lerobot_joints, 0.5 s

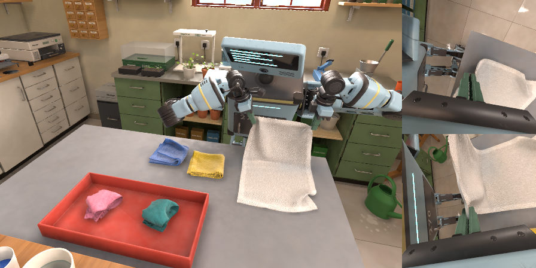R joints 119 28 -53 130 113 -90 16, 307 -33 983, -18 44 -88, 98 5 -18, 3. L joints 145 56 -75 132 -49 104 -1, 311 220 990, -18 -4 -98, 98 9 -18, 4. Torso joints 285. Base. Camera 1313 -57 1476, -85 -18 -50, -22 98 2
{"right_j1.pos": 119.2, "right_j2.pos": 27.9, "right_j3.pos": -53.2, "right_j4.pos": 130.2, "right_j5.pos": 113.0, "right_j6.pos": -90.5, "right_j7.pos": 16.2, "right_grip.pos": 3, "left_j1.pos": 144.6, "left_j2.pos": 56.4, "left_j3.pos": -74.9, "left_j4.pos": 131.6, "left_j5.pos": -48.6, "left_j6.pos": 104.1, "left_j7.pos": -0.9, "left_grip.pos": 4, "t1.pos": 285.1, "forward.pos": 0.0, "left.pos": 0.0, "turn_left.pos": 0.0}

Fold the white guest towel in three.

{"right_j1.pos": 116.9, "right_j2.pos": 28.2, "right_j3.pos": -54.0, "right_j4.pos": 133.0, "right_j5.pos": 113.0, "right_j6.pos": -88.9, "right_j7.pos": 17.9, "right_grip.pos": 1, "left_j1.pos": 142.6, "left_j2.pos": 57.1, "left_j3.pos": -75.6, "left_j4.pos": 134.0, "left_j5.pos": -47.1, "left_j6.pos": 103.0, "left_j7.pos": 0.1, "left_grip.pos": 0, "t1.pos": 285.1, "forward.pos": 0.0, "left.pos": 0.0, "turn_left.pos": 0.0}
